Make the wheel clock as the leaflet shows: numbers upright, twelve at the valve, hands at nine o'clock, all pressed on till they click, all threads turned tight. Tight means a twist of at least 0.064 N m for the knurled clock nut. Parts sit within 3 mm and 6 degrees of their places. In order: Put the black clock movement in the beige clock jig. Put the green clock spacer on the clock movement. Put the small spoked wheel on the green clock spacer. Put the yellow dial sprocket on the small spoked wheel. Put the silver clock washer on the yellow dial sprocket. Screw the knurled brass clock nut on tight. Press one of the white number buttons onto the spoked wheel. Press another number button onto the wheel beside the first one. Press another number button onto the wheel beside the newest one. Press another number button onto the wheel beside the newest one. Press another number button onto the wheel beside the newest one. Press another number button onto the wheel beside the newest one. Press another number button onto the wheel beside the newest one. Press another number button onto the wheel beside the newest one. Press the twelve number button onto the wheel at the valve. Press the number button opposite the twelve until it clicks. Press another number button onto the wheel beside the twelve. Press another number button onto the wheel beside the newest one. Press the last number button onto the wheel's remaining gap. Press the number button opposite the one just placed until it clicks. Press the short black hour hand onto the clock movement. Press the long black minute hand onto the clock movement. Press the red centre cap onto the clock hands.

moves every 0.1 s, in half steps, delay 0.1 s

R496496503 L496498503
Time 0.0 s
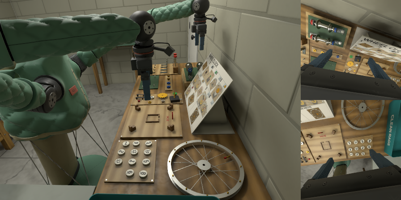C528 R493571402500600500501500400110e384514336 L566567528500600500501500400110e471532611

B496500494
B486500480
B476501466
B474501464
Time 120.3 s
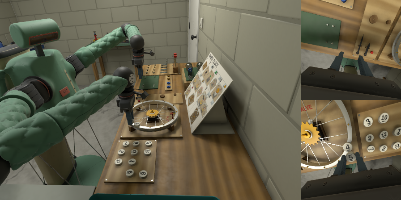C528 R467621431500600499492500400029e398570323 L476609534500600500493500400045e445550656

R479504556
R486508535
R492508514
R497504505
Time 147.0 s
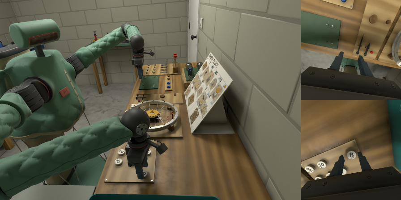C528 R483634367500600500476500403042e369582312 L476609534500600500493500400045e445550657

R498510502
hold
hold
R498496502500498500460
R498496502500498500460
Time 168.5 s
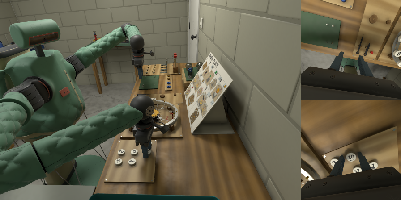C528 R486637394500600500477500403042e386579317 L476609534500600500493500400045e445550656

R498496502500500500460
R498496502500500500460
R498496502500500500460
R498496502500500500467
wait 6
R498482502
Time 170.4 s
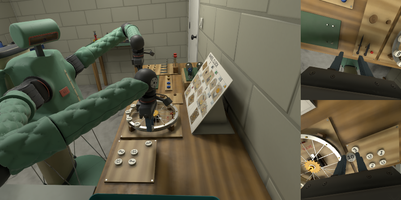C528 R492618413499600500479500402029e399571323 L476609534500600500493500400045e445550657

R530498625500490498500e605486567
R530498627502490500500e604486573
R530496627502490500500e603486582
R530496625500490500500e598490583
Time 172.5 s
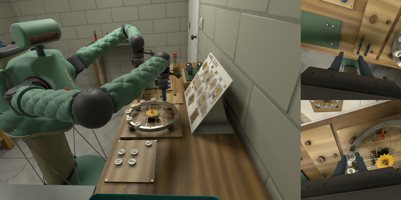C528 R510623480500600500492500400029e450564368 L476609535500600500493500400045e445550657

hold
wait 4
R498504498
R496512499500498500500
R495518497
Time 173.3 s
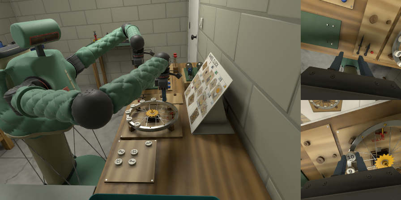C528 R510623480500600500492500400029e450564368 L476609535500600500493500400045e445550657

R497520496
R498520498
R498518498
R498520498
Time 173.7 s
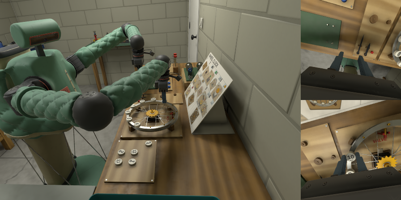C528 R509626480500600500493500400029e451566368 L476609535500600500493500400045e445550657

R498518498
R500510498
R500500498
hold
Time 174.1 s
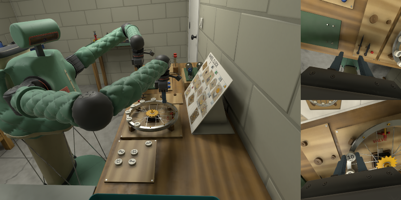C528 R509626480500600500493500400029e451566368 L476609535500600500493500400045e445550656

R500498498
hold
hold
R498498498500500500516
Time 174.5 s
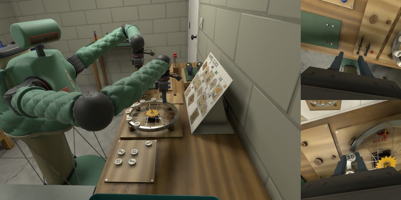C528 R510626480500600500493500400029e451566368 L476609535500600500493500400045e445550656

hold
hold
hold
R498496498
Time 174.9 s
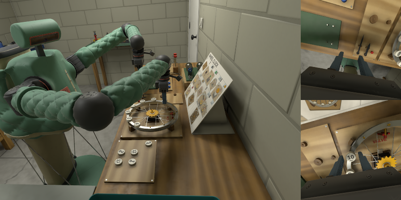C528 R510626480500600500493500400045e451566368 L476609535500600500493500400045e445550657

R496484499e503494506
R495470493
R486460476
R473464452500500500497
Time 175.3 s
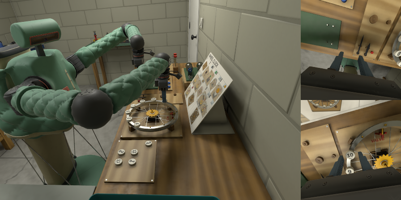C528 R509622479500600500493500400045e450564368 L476609535500600500493500400045e445550657

R460474424
R448488401502498500500e438510423
R442496390e424514412
R441498393500496500500e423516420
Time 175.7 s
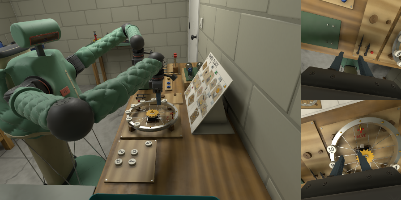C528 R501619463500600500494500400042e440563355 L476609535500600500493500400045e445550656

R440498391e417522419
R440498389498496502500e411522422
R442498390500494502500e408520429
R442498390500494500500
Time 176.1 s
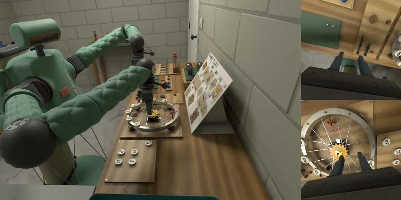C528 R489619440500600500496500400042e421566337 L476609535500600500493500400045e445550657

R442496390500496500500
R441498393498496500500
R441498393498496500500e396524449
R443496394498496500500e395522455
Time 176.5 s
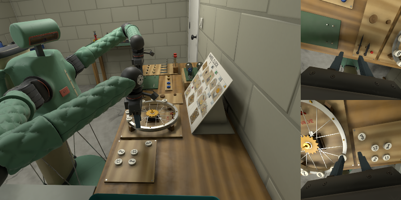C528 R476619417501600500500500400042e397572322 L476609534500600500493500400045e445550657

R443496394500496502500e392524460
R443500396500496502500
R446512400
R452530411
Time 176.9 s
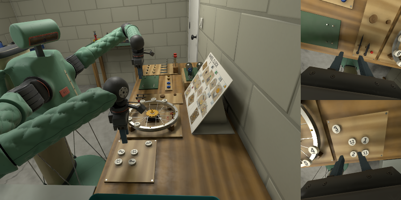C528 R464619394500600501503501400042e372577313 L476609534500600500493500400045e445550656

R465546439
R480552467
R492540487
R497522496
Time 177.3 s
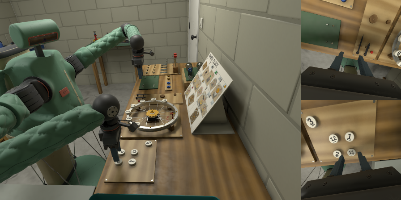C528 R458629383500600501503501400042e356584310 L476609534500600500493500400045e445551657

R498510502
hold
R496498503
hold
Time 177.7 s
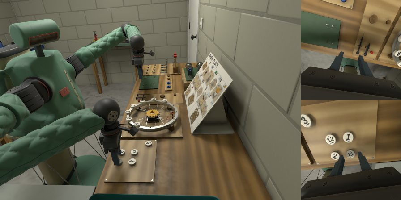C528 R458632382500600500503500400042e355585310 L476609534500600500493500400045e445550657

R498498502
hold
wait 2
R499496504
R499494506
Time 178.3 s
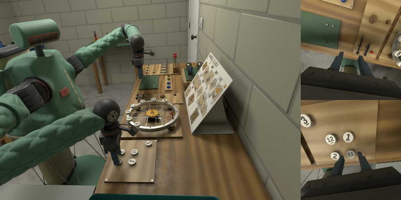C528 R458632382500600500503500400042e355585310 L476609534500600500493500400045e445550656

hold
hold
hold
R498508502
R498520502
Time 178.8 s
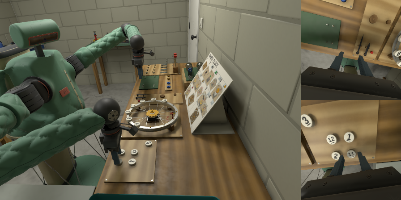C528 R458632383500600500503500400042e355585310 L476609534500600500493500400045e445550656

R498524502
R498518502
R498508502
hold
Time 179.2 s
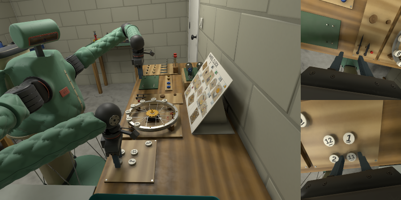C528 R458636383500600500503500400042e355585310 L476609534500600500493500400045e445550656

hold
R498498502500500500460
R498498502500500500460
R498496502500500500460
R498496502500500498467
